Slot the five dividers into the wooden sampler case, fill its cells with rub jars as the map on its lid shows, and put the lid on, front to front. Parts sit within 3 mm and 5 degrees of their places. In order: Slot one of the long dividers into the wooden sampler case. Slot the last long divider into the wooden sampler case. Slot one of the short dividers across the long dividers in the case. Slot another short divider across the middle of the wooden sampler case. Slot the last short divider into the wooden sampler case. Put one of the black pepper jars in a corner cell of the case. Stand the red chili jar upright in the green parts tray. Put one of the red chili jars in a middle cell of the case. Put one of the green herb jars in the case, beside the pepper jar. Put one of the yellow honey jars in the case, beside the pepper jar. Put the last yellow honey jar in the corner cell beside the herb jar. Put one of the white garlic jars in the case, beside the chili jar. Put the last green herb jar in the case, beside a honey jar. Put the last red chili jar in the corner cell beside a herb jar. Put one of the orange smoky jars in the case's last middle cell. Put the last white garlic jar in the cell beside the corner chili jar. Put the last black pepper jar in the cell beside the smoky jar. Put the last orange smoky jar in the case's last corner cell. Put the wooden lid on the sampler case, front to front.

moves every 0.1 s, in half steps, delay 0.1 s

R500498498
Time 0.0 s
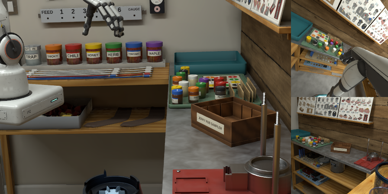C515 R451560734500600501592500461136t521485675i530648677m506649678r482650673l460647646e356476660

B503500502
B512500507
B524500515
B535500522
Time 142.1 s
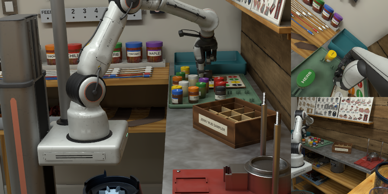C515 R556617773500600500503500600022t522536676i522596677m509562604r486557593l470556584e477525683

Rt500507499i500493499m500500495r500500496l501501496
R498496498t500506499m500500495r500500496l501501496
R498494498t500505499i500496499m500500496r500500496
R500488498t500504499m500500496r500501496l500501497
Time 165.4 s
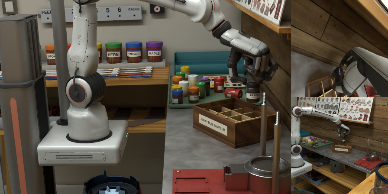C515 R581591604510599501595491470020t524538655i525594657m509564589r486561580l468559573e449513653

R511500425500502498500
R508500440
R506500454
R503502474
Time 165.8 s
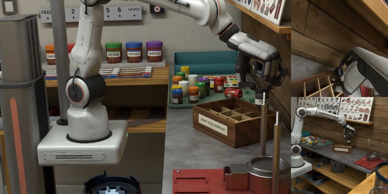C515 R583591590511599502595491469020t524538655i525594657m509564589r486561580l468559573e455514647

R502504488
R499502496
hold
hold
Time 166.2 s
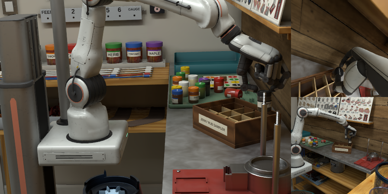C515 R583592588511599502595490469020t524538655i525594657m509564589r486561580l468559573e456515646

R498498502500500498500
hold
hold
hold
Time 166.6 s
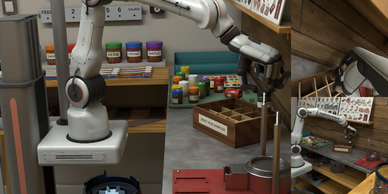C515 R583592589512599502594489469020t524538655i525594657m509564589r486561580l468559573e456515647

hold
hold
R500498502
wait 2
R498496502
hold
R498500502
R498508502502500498500
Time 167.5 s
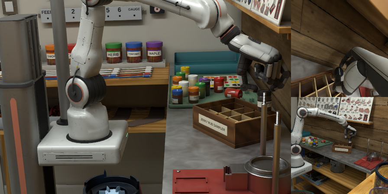C515 R583592589512599502594489469020t524538655i525594657m509564589r486561580l468559573e456515647

R498518502504500497500
R496532499504500497500
R496544499502500496500
R496548499
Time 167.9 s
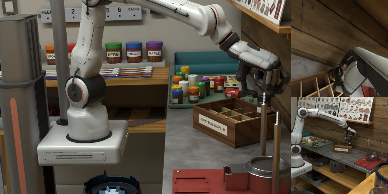C515 R583598589513599504594489469020t524538655i525594657m509564589r486561580l468559573e456515646

R498548502
R498540502
R498532502
R498520502t502522491l501500499
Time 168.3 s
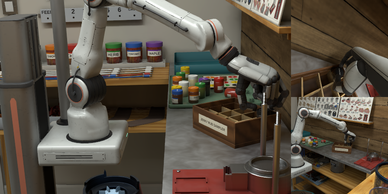C515 R583608589514599504594488469020t524538655i525594657m509564589r486561580l468559573e458515645

R498510500
R498504500
hold
hold
hold
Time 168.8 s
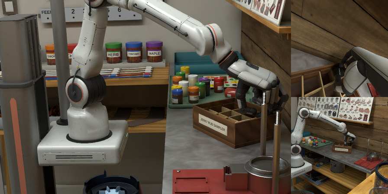C515 R583610589514599504594488469020t524538655i525594657m509564589r486561579l469559572e459516644

hold
Rt501511496i501489495
Rt500499500i500499500
Ri500501500
Rt499498500i500502500
hold
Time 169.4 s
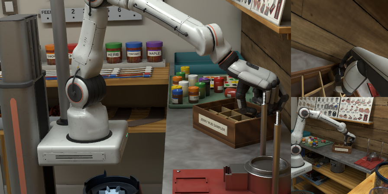C515 R583610589514599504594488469020t524538655i525594657m509564589r486561579l469559572e459516644

Rt500499500i500502500
R500492502
R500484502
R498468502500498500500
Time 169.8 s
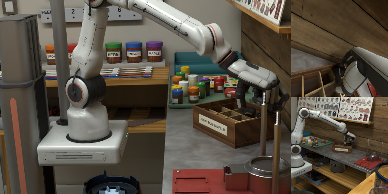C515 R583609589514599504594488468023t524536655i525596657m509564589r486561579l469559572e459515645

R494448503i500501500m500499504r500499502l500499502
R480440514498496504500t500501500m500499508r501495505l501496504
R460450531497490510500i499500500m500499508r501497509l500497507
R450466544496486514500t500501499m500500509r500499505l501499505
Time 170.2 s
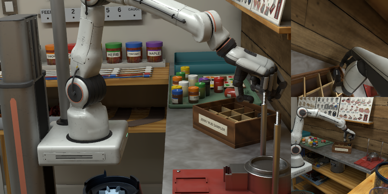C515 R579598593511599503596490473022t524537655i524597657m509563596r487557584l469556576e453514648

R448484546496484514500m500499508r500500504l501500503
R455496539496486514500i500499499m500499507r499500503l501501504
R464498532497490512500l500501504
R473500523499492508500r500500503l500500504
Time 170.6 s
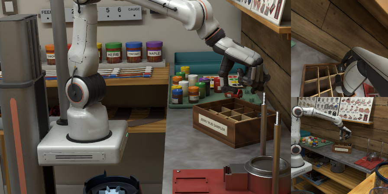C515 R569596601503600500598497482020t524537654i524596656m509562605r486557590l469557582e446513653

R482500516499494506500r500500503
R489500509r500500503
Rl501499501
Rr500500502
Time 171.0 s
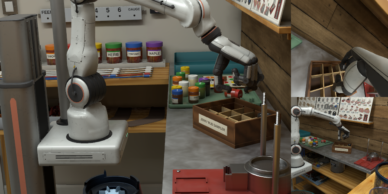C515 R566596603501600500599499484020t524537654i524596656m509562605r486557593l469556584e444512654

Rr500500501
hold
Rt500499502i500502503
Rt500492511i498513514
Rt499473521i496532521
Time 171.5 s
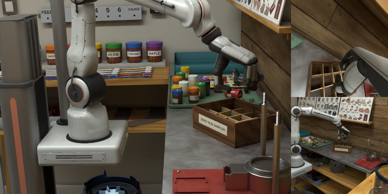C515 R566596603500600500599500484024t524535658i523600661m509562605r486557594l470555584e444513654

Rt500461520i498544516
Rt498459510i500536506
Rt498474501i501516500
Rt498488498i501506498
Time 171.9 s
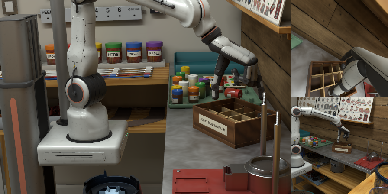C515 R566596603500600500599500484089t523493677i521645677m509562605r486557594l470555584e444513654

Rt499494498
hold
R500498502t500506501i500499500
R501500510500496500500t500513502i500494500
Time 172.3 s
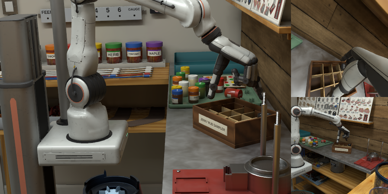C515 R566596603500600500599500484095t522486675i522641678m509562605r486557594l470555584e444513654

R505500523498492500500t500517501i500492499
R510500546496484499500t500512500i500492499
R516500566494478497500t500510499i500492499
R520502583494472497500t500511500i500489500
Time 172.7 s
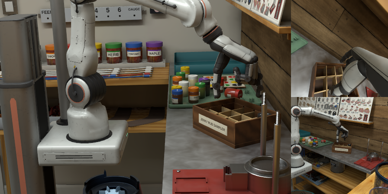C515 R568596610501600498600499493073t522503677i522632678m509562605r486557594l470555584e444512655

R522502594494468497500t500513500i500488500
R526502598492466497500t500513500i500488500
R524500598493466495500t500510500i500488500
R524502598495466495500t500510500i500488500
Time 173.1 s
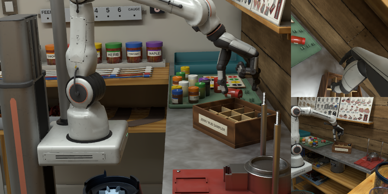C515 R574597633504599491598498520049t522519676i522615678m509562605r486557594l470555584e443512656

R524502600497464496500t500509500i500488500
R526502600496464498500t500509500i500495500
R526500598494466497500t500502500i500496500
R524502598495466495500t500502500
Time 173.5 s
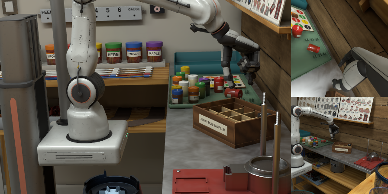C515 R579598652508599487591498542034t522528677i522605678m509562605r486557594l470555584e445513656

R524500598495466495500t500501500i500496500
R522502594497468496500t500510498i500489498m500500497r500501497l500501497
R523502590497468496500t500502500i500497500m499500500r499500500l501500500
R520504581496472498500i500503500r500500501l500500501
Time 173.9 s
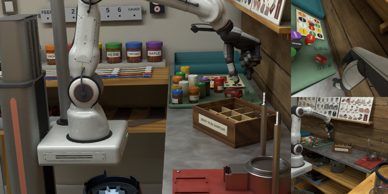C515 R585598675515598484575499566024t522534676i522597677m509562603r486557592l470556583e453513658

R518504567498476498500i499506501m500500502
R512506550500482498500m500500501
R508510535500488498500
R504512519500492498500t500499500
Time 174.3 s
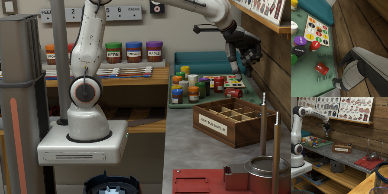C515 R589600687518597484565501576031t522530677i521603678m509562605r486557594l469555585e458514659

R499512504
hold
hold
R498498498
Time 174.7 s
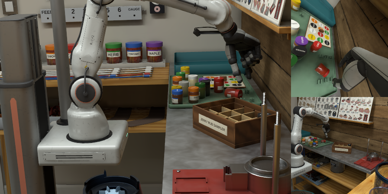C515 R589602688518597484564500577031t522530677i521603678m509562605r486557594l469555585e459515659

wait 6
R498498498
hold
hold
hold
R496504501498500502500
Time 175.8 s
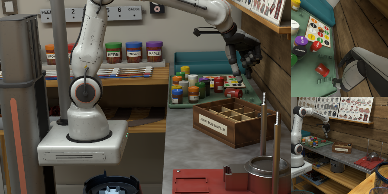C515 R589602688518597484564500577031t522530677i521603678m509562605r486557594l469555585e459515659

R491512505493502505500
R484522512489502511500
R480530516486502512500
R484538512489502511500
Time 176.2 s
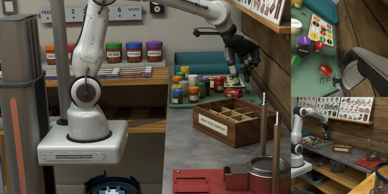C515 R586607690512597477565510576031t522530677i521603678m509562605r486557594l469555585e461515661

R489542507491500507500
R494540503
R496538501
R498528500
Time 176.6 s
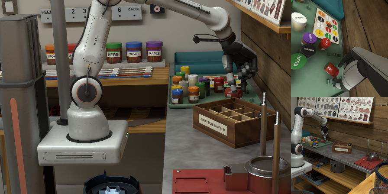C515 R584616691508596473564515575031t522530677i521603678m509562605r486557594l469555585e464516662

R498518498
hold
hold
hold
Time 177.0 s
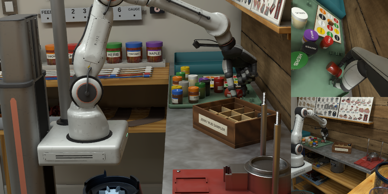C515 R584619691509596473564515575031t522530677i521603678m509562605r486557594l469555585e465516662

hold
R498500498t500503500i500497500
Rt500505500i500495500
R498500500i500495500
R498500500t500505500i500495500
Rt500505500i500495500
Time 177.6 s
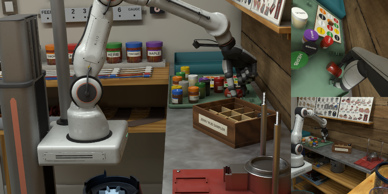C515 R584619691509596473564515575028t521531677i522599678m509562605r486557594l469555585e465516662

Rt500506500i500495500
Rt500506500i500494500
Rt500507500i500494500
Rt500509499i500498500
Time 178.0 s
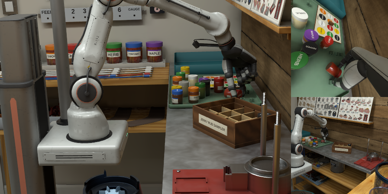C515 R584619690509596473564516575024t521532677i522594678m509562605r486557594l469555585e465516662

Rt500507499i500497499
Rt500510498i500493498m500500498r500500497l501500498
R500500500t501511497i501491497m500499495r500500496l501501496
R500498500t500510497i500493498r500500496
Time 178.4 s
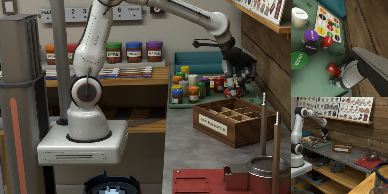C515 R584619690508596473564516575023t521533678i522592678m509562604r486557593l470555584e465516662

R498494500504500499500t500510498m500500495r500500496l501501496
R496488498504500497500t500509499i500494499m500500495r500500496l500501497
R494484497507500493500t501508499i501494499r500500496l500501497
R494482499507500493500t501507499i501494499m500501497r500501497l500501497
